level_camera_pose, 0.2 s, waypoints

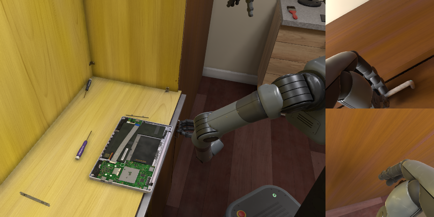R 334 422 1173, 0 100 0, -50 0 87, 96, tips 17 -13 122, 29 106 124, 6 107 125, -18 107 121. L 132 1024 1082, -93 21 31, -31 0 -95, 2, tips 16 -33 124, 24 -50 123, 6 -52 123, -13 -52 121. Camera 1582, 3 63 77, 100 -4 0
R584606543500600500450500587096t500500500i500500500m500500500r500500500 L533756521407521531469500405002t500500500i500500500m500500500r500500500

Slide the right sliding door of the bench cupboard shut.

R584606544500600500450500587096 L533756523407521531469501405000t504472490i499507497m500506497r500502499
